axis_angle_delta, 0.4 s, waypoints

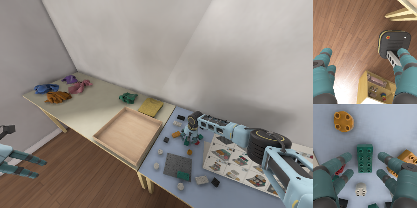R 534 -237 43, 0 0 -100, 47 88 0, 45, tips 18 -31 131, 19 31 131, -19 31 131, -19 -31 131. L 272 450 338, 0 0 -100, 0 -100 0, 112, tips 19 66 131, 19 -66 131, -19 -66 131, -19 66 131. Base. Camera 136 -1 737, 74 -2 -67, -3 -100 0

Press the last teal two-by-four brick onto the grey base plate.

right position: 0.1 0.0 -1.3; rotation: -0.06 -0.56 -0.82 0.1; gripper: 4.1; thumb: 0.0 0.4 0.1; index: 0.0 -0.4 0.0; middle: 0.0 -0.4 0.1; ring: 0.0 0.4 0.0
left position: 0.1 0.0 0.0; rotation: -0.41 0.87 0.29 0.2
base: 0.0 0.0 0.0
